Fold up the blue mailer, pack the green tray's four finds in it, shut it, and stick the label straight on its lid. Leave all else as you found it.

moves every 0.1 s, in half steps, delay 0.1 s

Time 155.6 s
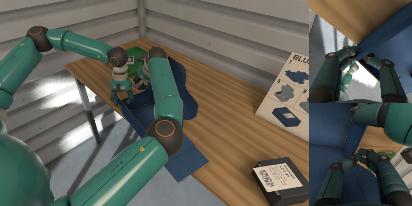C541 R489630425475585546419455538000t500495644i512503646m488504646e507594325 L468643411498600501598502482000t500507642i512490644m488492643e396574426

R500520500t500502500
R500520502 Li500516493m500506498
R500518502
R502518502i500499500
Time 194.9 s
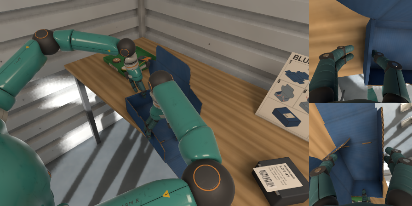C541 R511638372509599514407513465114t500435646i512566647m488566647e524586292 L486639431518598510551500414040t500533648i512476646m488475647e400576425

R492470499t500510499i500488500m500489500 L508468485i500501500
R489460493t500509499i500489500m500489500 L508484481t500490498i500504501m500505500
R484452488t500506500i500489500m500489500e493470493 L508510481502500498500
R486456486500502502500t500504500i500489500m500489500 L504532483t500497499i500501500m500501500
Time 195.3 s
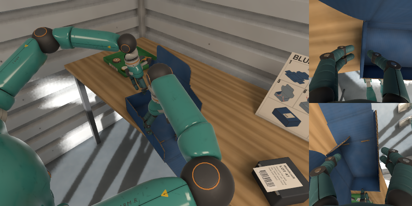C541 R509630371508599514407513464092t500445646i512554647m488554647e523582291 L488635427519598511551500414026t500522646i512479647m488479647e401574424

R497474488503510508500t500504500i500489500m500489500 L498544486501500496500t500491497i500506498m500506498
R503494490504516514500t500506500i500488500m500489500 L499540490501500496500t500495500i500506500m500505500
R505500489504516514500t500507500i500488500m500488500 L499522496502500498500i500504500
R505498489506516513500t500508500i500488500m500488500 Lt500498502i500503501m500503501
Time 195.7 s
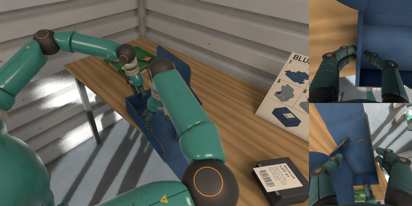C541 R509627368502599516404506474073t500451646i512541647m488541647e524581287 L488643425521597513551500414016t500516645i512484646m488483646e401577425

R505498489506516513500t500508500i500489500m500489500 Lt500496500i500505500m500505500
R505500489506516513500t500508500i500495500m500495500 Lt500495500m500505500
R505498489506516513500t500509500i500496500m500496500 Lt500494500i500506500m500505500
R505498489506518513500t500511500 Lt500495500i500505500m500505500
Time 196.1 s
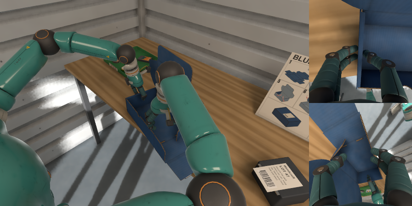C541 R509626366494598521401497486054t500461646i512532647m488532647e525583282 L488643425521597513551500414008t500512646i512487647m488487647e401577425

R505498491506518513500t500504499i500494499m500494499 L500502498t500496498i500503498m500503498
R505498489504516514500t500502500i500499500m500499500 L498502496500498500500t500489494i500509496m500509496
R503498490504516514500t500504499i500497499m500497499 L489502493500496500500t500482490i500515493m500515493
R503498490506516513500t500512498i500494499m500493499 L481500490500494500500t500480489i500516493m500516493
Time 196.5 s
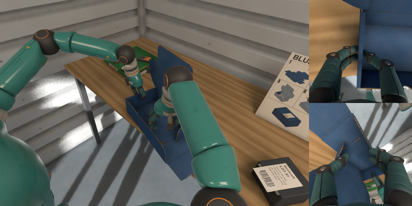C541 R510626364489596525401489497046t500466646i512528646m488529647e526584278 L487643424521597513552500415005t500511645i512489646m488489646e401577425

R505498491506516513500t500503500i500501500m500501500 L474500487500492500500i500516493m500516493
R505498491506516513500 L472500483500490500500
R505500491506516513500 L469500482500490500500
R505500493506518513500 L467500480500490500500e478482501
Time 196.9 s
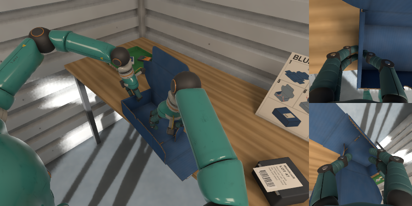C541 R511625362482593531403479509040t500471645i512528646m488528646e526585272 L482643421520597514558500418004t500510645i512489646m488489646e397575426

R505500493504518514500 L467500480500490500500
R505500495506516513500 L467500480498490500500
R506500497506516513500 L469500482498490502500
R508500497506516513500e497496478 L474500483500490502500
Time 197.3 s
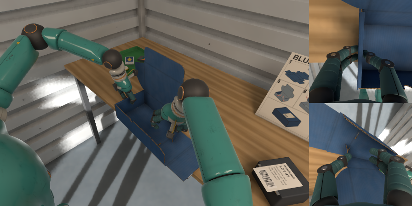C541 R512625361478590537407468520042t500470645i512529646m488529646e527587267 L474643417519597516564500423004t500510645i512489646m488489646e392572427

R508500497506516513500e497496476 L478500485500492500500
R506498499506516513500e499506480 L485500490t500489495i500509496m500509496
R506500503504516514500 L494500497500498500500t500499500i500501500m500501500
R509502505504518514500 Lt500501500i500499500m500499500
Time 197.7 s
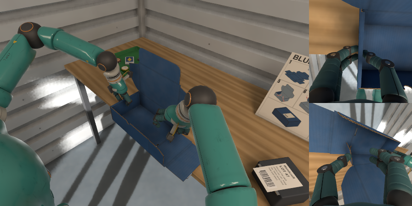C541 R513625361473586544415457531042t500470645i512529646m488529646e526588262 L470643414518597517568500426005t500511645i512489646m488489646e389571427

R511502507506518513500 L500502500t500502500i500497500m500497500
R509504509506516513500 Lt500503500i500496500m500496500
R512504513506516513500 Lt500507500i500493500m500493500
R512502515506516513500 L502504500t500517500i500485500m500485500
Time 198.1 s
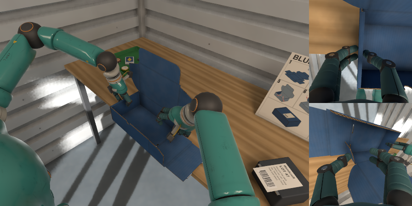C541 R515626363471581552425448540042t500470645i512529646m488529646e527589260 L470643414518597517568500426013t500515645i512485647m488485647e389571427

R512504515506516513500 L504506498500500502500t500523500i500479500m500479500
R512504517506518513500 L508508497502500502500t500524500i500477500m500477500
R512504517506518513500 L508508497502500502500m500483500
R510504517506516513500 L508508497502500502500
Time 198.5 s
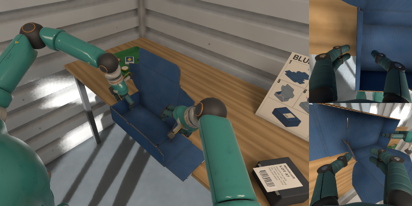C541 R518626367470575559436439547042t500470645i512529646m488529646e527591259 L471645414517597518568502426061t500540646i512462647m488462647e391571426

R510504517505516511500 L508510499502500502500
R512504517505516511500 L508510499502500504500i500498500
R512504515506516513500 L506508497502500504500
R510504513503514512500 L506508497502500502500
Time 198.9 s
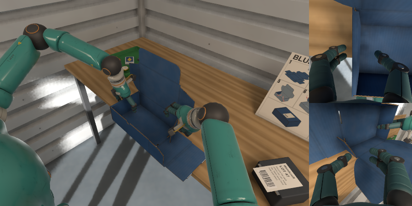C541 R520627371471570565448431551042t500470645i512529646m488529646e527593259 L473646413515597520567505426068t500543646i512458647m488458647e395572425

R505502505503508506500 L506510497504500501500
L508510497
R500500500 L508508497502500502500
L508508499502500504500
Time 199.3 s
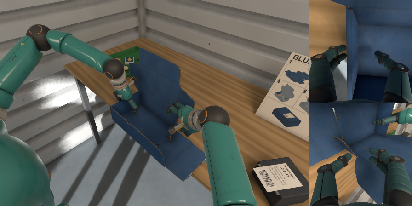C541 R521627372471568567452429552042t500470645i512529646m488529646e527593259 L474648413514597522567507426068t500543646i512458647m488458647e397572424

L508508499
L508508497502500502500
L508508497504500501500
L506512497
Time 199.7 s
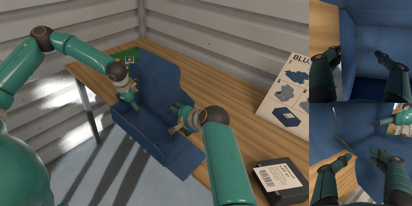C541 R521627372471568567452429552042t500470645i512529646m488529646e527593259 L476650412511596524567510427068t500543646i512458647m488458647e401573423

L504518498
L502522498
L502524498
L500528498
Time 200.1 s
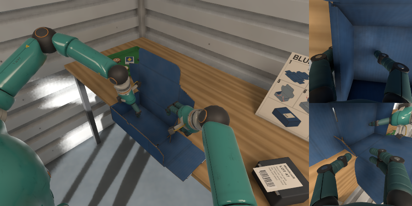C541 R521627372471568567452429552042t500470645i512529646m488529646e527593259 L477653411513596524567509426065t500540645i512458647m488458647e402574423

Lt500504501
hold
Lt500506502
Lt500507502
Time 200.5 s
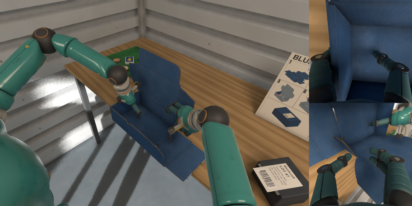C541 R521627372471568567452429552042t500470645i512529646m488529646e527593259 L477653411514596523567507426064t500539645i512458647m488458647e401575424

Lt500508502
R502500502 Lt500509502
Lt500510502
R504502503 Lt500510502
Re498490500 Lt500511502
R502502502 Lt500512501
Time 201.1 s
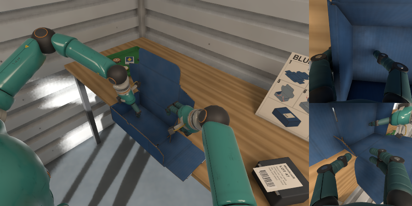C541 R521627372471568567452429552042t500470645i512529646m488529646e527593259 L477653411515596522567507426065t500540645i512458647m488458647e401575424

hold
R502504502 Lt500513501
R507524505
R509548509 Lt500514501
